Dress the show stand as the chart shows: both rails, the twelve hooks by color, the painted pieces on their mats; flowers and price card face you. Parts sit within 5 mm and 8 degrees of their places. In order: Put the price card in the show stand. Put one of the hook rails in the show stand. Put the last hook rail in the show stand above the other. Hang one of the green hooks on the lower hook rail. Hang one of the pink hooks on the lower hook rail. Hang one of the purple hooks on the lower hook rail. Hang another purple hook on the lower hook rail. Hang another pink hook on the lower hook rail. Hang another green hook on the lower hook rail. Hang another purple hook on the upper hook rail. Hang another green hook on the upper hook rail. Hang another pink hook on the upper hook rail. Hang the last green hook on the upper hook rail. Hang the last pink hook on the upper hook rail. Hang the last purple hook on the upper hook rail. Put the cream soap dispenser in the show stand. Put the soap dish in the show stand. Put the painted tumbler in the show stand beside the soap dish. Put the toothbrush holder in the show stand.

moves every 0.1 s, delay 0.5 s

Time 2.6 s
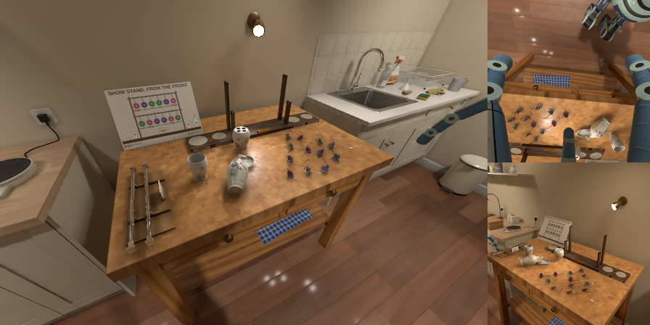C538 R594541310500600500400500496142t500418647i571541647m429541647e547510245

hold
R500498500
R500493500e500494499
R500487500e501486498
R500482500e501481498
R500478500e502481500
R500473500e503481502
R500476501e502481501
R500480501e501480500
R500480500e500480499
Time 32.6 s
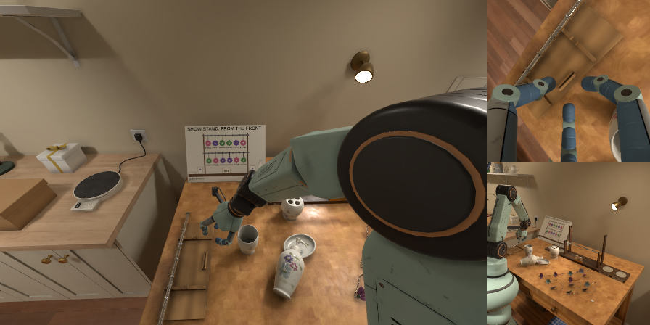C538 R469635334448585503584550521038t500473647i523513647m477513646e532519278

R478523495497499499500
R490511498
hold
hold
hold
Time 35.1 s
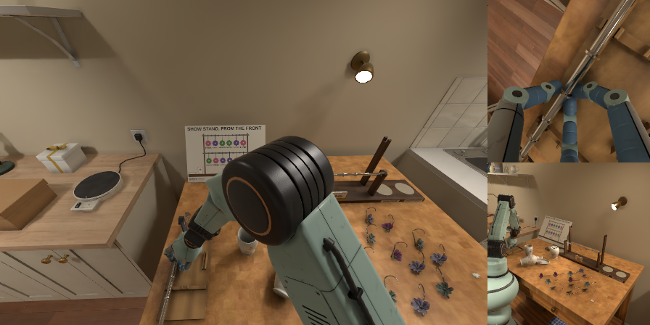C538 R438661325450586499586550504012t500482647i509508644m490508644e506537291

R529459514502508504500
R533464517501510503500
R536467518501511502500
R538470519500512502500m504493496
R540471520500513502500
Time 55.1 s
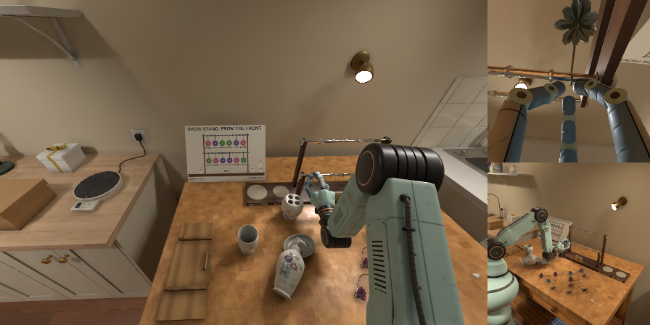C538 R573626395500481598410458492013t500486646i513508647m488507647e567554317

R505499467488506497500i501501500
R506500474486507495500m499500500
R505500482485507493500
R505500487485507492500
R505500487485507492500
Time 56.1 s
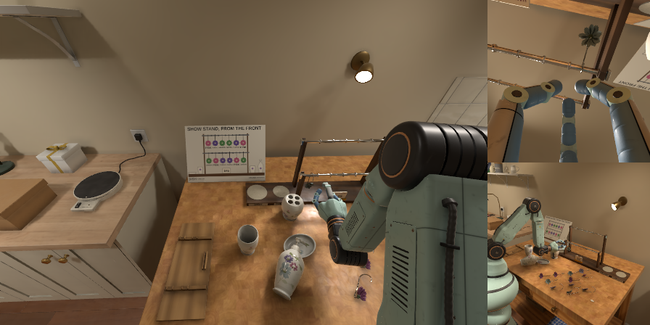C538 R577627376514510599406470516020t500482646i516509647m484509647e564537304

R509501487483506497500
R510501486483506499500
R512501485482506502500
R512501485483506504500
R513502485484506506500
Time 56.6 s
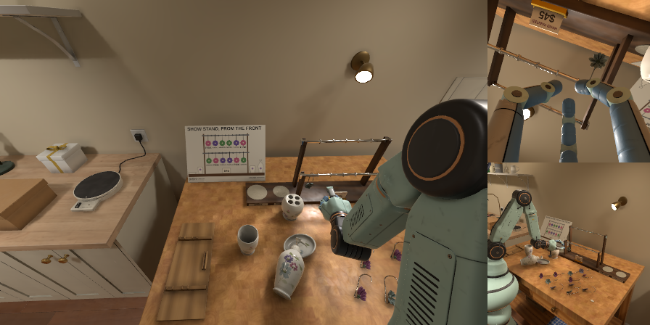C538 R580628368527535590406489532020t500482646i516509647m484509647e558524290

R514502486485505509500
R514502486486504511500
R513502487488504512500
R513502487489504513500
R513503487491504512500
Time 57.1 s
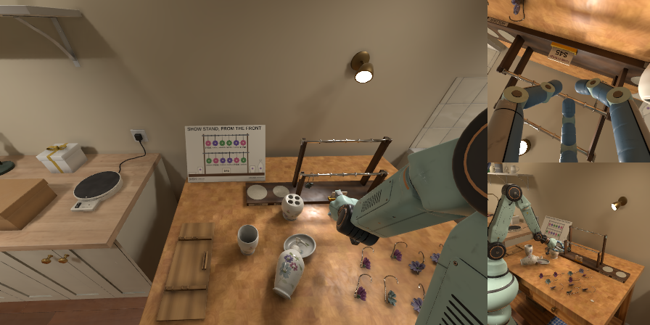C538 R587630360534561571410499544020t500482646i516509647m484509647e554516275

R511503491495502510500
R508503493497501510500
R509502492497502512500
R511503490496502514500
R513504489497502516500
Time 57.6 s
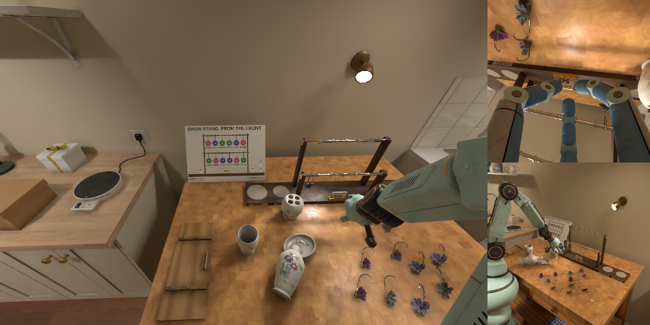C538 R594631352523582552415491552020t500482646i516509647m484509647e556514268

R514504489498503517500
R514504489499503516500
R514504488501503516500
R515505486502504517500
R518507484503505517500
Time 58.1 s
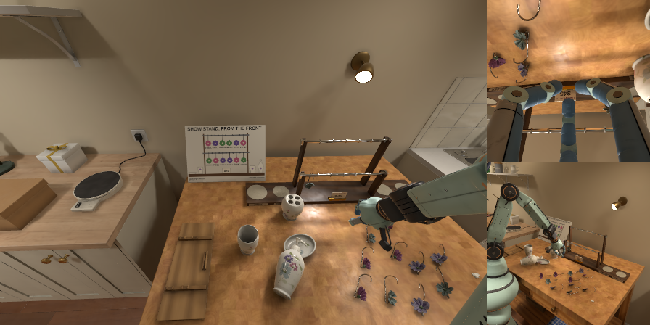C538 R598632347505589546421476556020t500482646i516509647m484509647e561514268

R523511480502507513500
R529516475500509509500
R528525477498509507500
R523535484496507507500
R512536495495503506500
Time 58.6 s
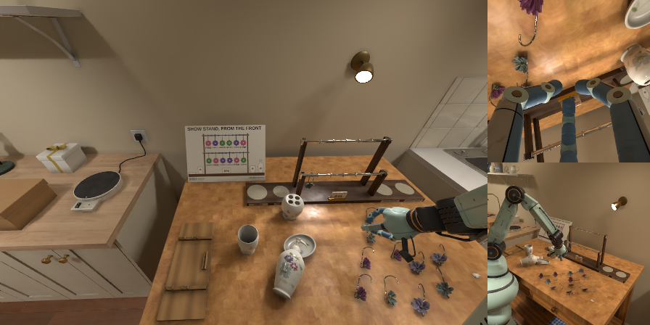C538 R606635340480586547436452560020t500482646i516509647m484509647e572518271

R502532504496500504500
R497521507498498502500
R497509503
R499501500
hold
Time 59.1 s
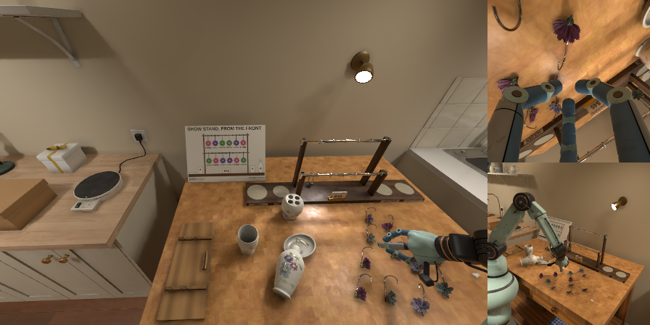C538 R619648330472583549454444569020t500482646i516509647m484509647e589525274

hold
R499505505
R498514511499501500500t500501500i499499500m501499500
R496517512t500505500i495497500m504498500
R496514509
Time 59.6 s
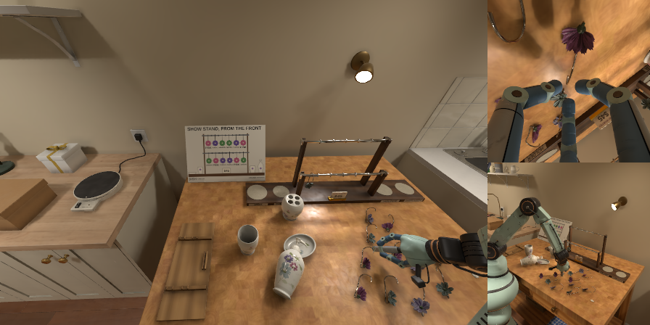C538 R618655332468583546454444569020t500482646i516509647m484509647e596532279

R497509505t500505500i495497500m504498500
Rt500505500i495497500m505497500
Rt500505500i495497500
Rt500505500i495497500m505497500
Rt500505500i495497500m505497500
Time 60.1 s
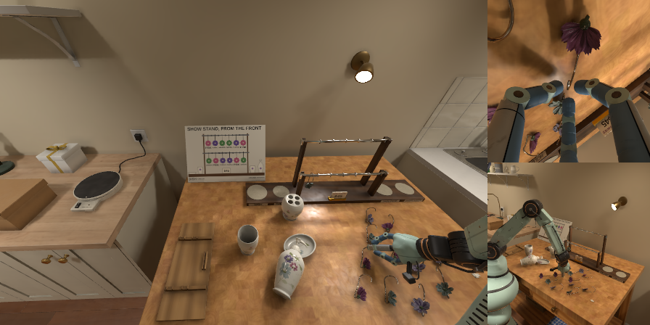C538 R617660335469583545455445570015t500485647i513508647m486508647e597535282

Rt500500499i499499499m505497500
Rt500503498i495497496m504497497
Ri494497496m505497496
Rm503499497
Rt500504498
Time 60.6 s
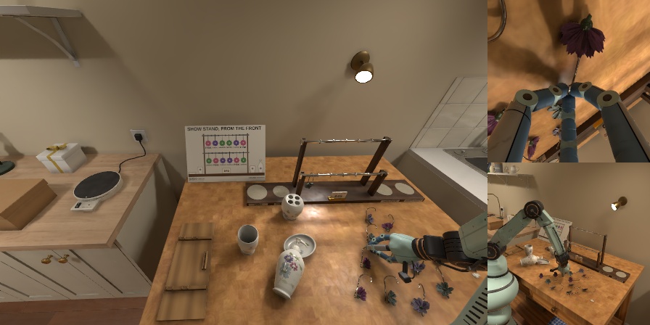C538 R617662336469583546455445570002t500491647i507504648m492505647e598536284

hold
R500491501501500500500i495498498m504498498
R500477501502500498500
R497463502503499496500
R494453505505498494500
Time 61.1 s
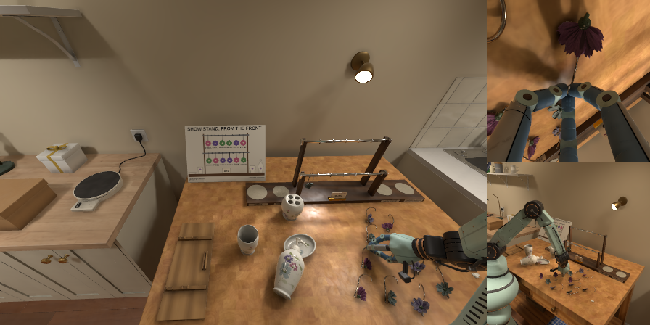C538 R617662336469583546455445570000t500492647i507503647m493504647e598536284

R490450510506496492500
R485451515507495492500
R484459516504494490500
R485468515501495486500
R486477514499496483500i495497497
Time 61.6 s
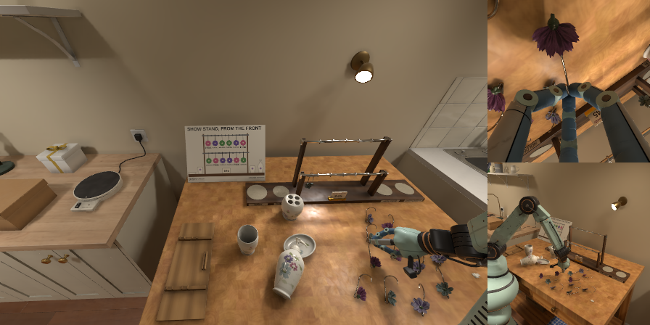C538 R616650337472583548452444568000t500492646i507504647m493504647e592530280

R487482511498497482500
R489486510499498482500
R490488509500499483500
R490489509502500483500
R490489509503499482500
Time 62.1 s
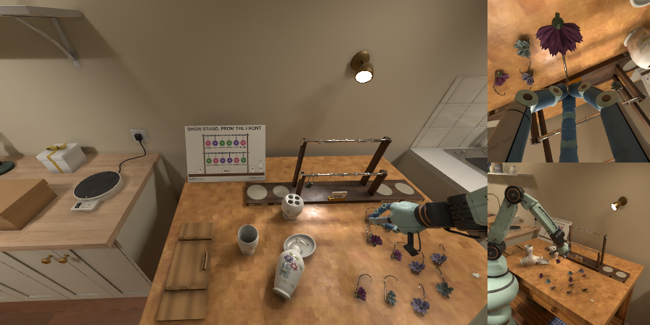C538 R608628345486584552435452559000t500492646i507504647m493504647e573517270

R490490509505499483500
R490490510507499484500
R491490509509498485500
R489489511511498485500
R489490512513497488500
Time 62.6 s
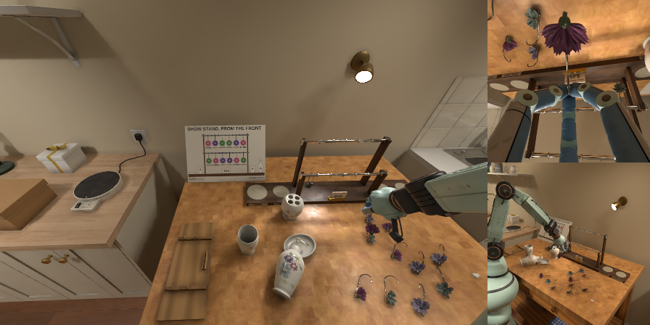C538 R603621350513584552422477558000t500492646i507503647m493504647e559512263

R489490513514496490500
R490491513515495492500
R491492513517495493500
R492492513517495496500
R492492513517494499500
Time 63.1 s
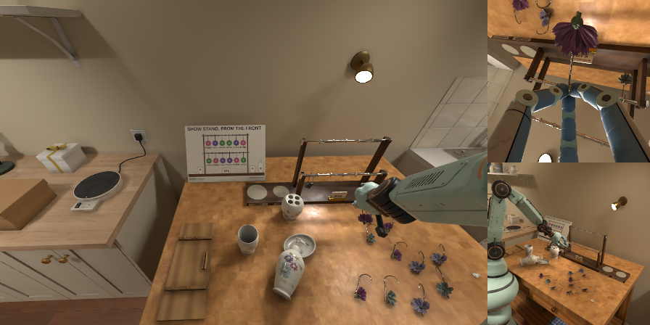C538 R598615356535567565415492553000t500492646i507504647m493504647e553511259

R493493513517493501500
R494494513517492502500
R495495512516492504500
R496495512516492506500
R496495513515492507500
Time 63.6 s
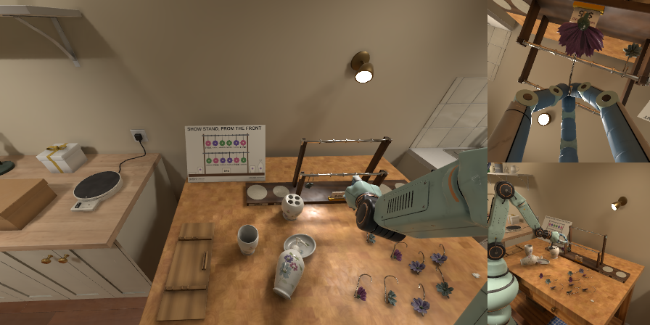C538 R593609364535541584410489543000t500492646i507504647m493504647e554512263

R496496514514491508500
R497496516514491507500t500502500i495497497
R498496519514490507500
R498496523512491505500
R498496526510493503500
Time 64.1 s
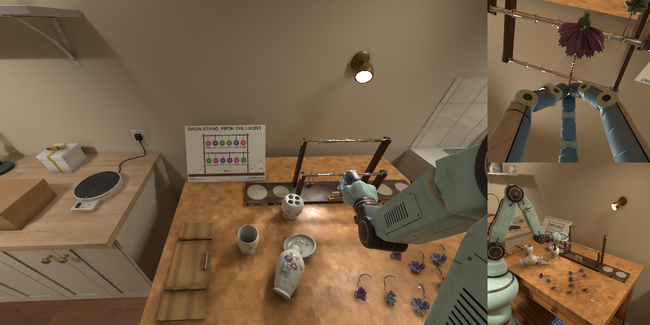C538 R590605371520515597407471523000t500492646i507504647m493504647e560517275

R498497521506496501500
R499499509502498500500
hold
hold
R500499502t500503498
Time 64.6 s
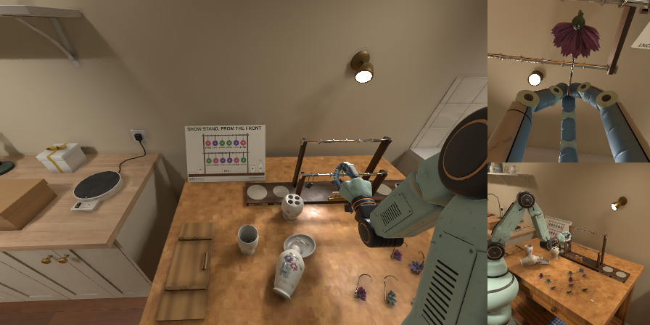C538 R588602382502493600409458499000t500492647i506503647m493504647e569526289

R499497515503502499500
R497495529505505498500
R497497539505505498500
R497500541504503498500
R499508535502502499500
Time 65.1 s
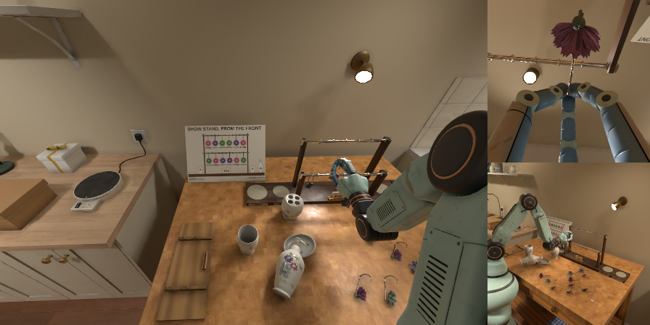C538 R587601386500489599410457495000t500492647i506503647m493504647e570529293

R499515528
R499522517
R500526508
R500526500
R500525494
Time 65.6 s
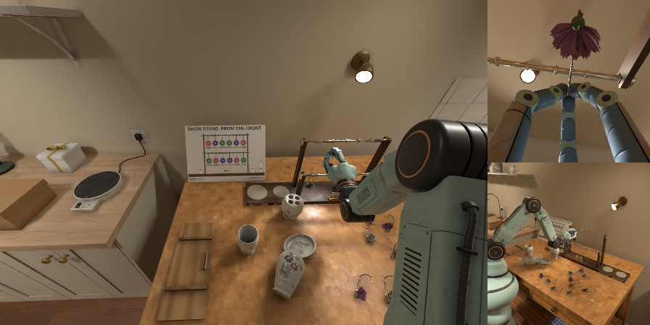C538 R586600403505482598408461497000t500492647i506503647m493504647e568535301

R501523490
R501521487
R501516483
R501511481
R500509480
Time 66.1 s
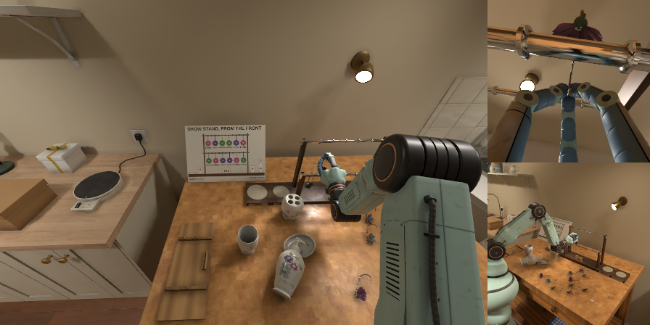C538 R586613409506482598408461498000t500492647i506503647m493504647e569546311

R500508483
R501509488
R501510493i497498498m503498498
R500508497t500501500i499499500m501499500
Rt500499500i501501500m499501500
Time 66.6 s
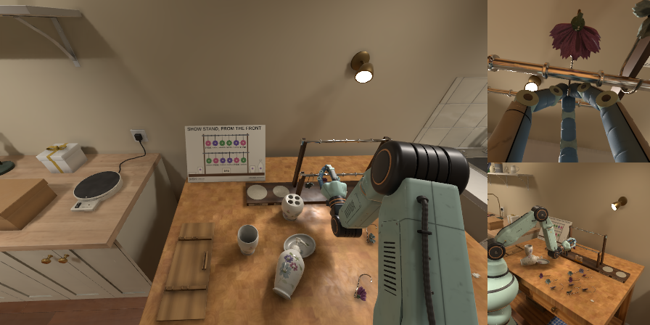C538 R586622400506482598408461498000t500492647i506503647m493504647e571551314

R500501500t500497500i502502500m497502500
Rt500495500i504502500m495503500
Rt500494500i506503500m495503500
Rt500496500i504503500m497502500
Rt500499500
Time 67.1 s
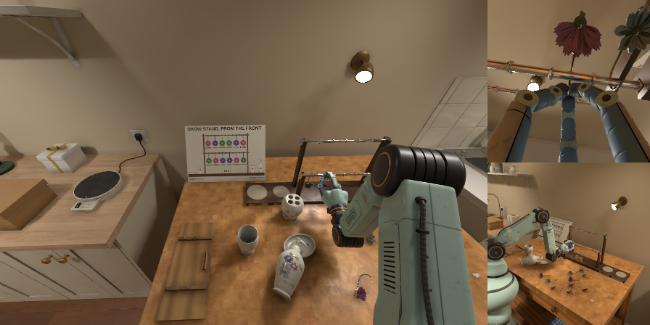C538 R586626395506482598408461498001t500491647i507504647m492504647e573554315

hold
R500500498t500497500i503502500m497502500
R500500486499500501500
R502499471497501501500
R508499462493503503500
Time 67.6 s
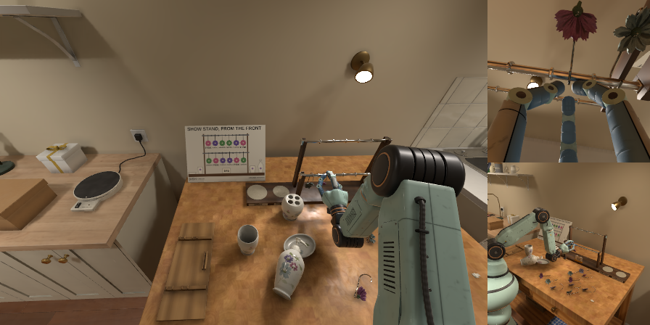C538 R587626396506482598408461498013t500485647i512507647m487507647e573554315

R514501461488504505500
R518501466484505506500
R521501474483505506500
R522502479483505507500
R523502483483505507500
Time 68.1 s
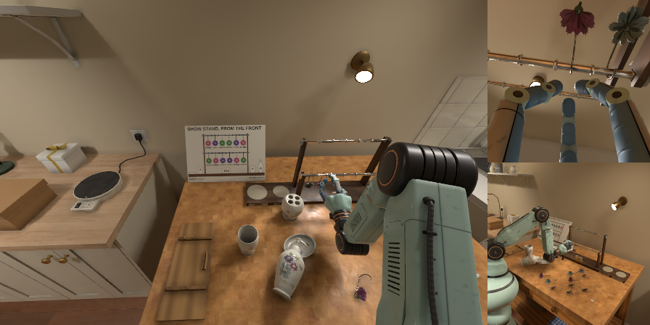C538 R587626387507485599409459500019t500482647i515509647m485509647e574551313

R525502485483506506500
R527501487483507505500
R529502487483508505500
R530503487484508505500
R532503488484509504500
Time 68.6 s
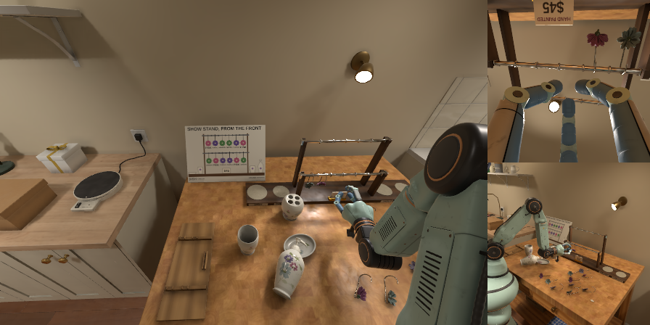C538 R598628371516516597415452522020t500482647i515509647m484509647e577535298

R534503489483510504500
R534504490483510504500
R533504491484510503500
R533504491484511502500
R532505491485511502500
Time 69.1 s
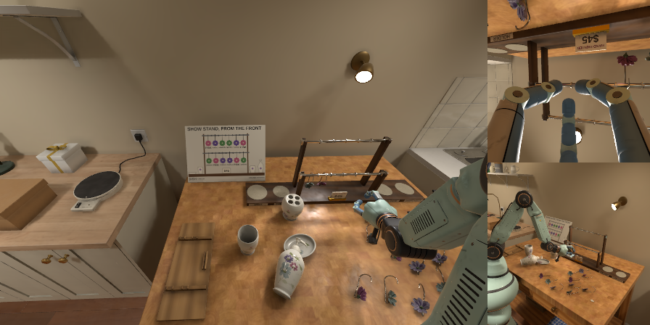C538 R614630364525546585425454547020t500482647i515509647m484509647e574524283

R526505493487510501500
R520503495490508500500
R515503496492506501500
R516503496492506501500
R523504495490509500500
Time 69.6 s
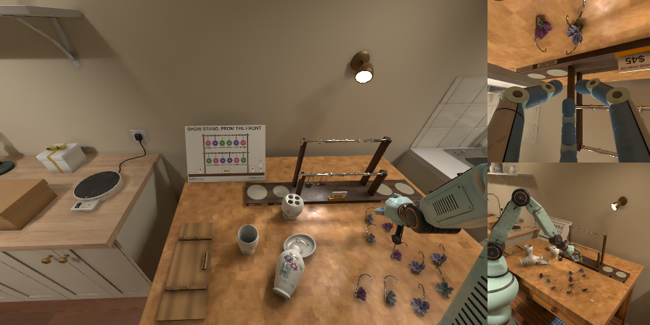C538 R633633357536570561439468572020t500482647i515509647m484509647e574521278

R529505494487511499500
R529506494486512499500
R527507494486513499500
R525508495486513499500
R524509495486513498500
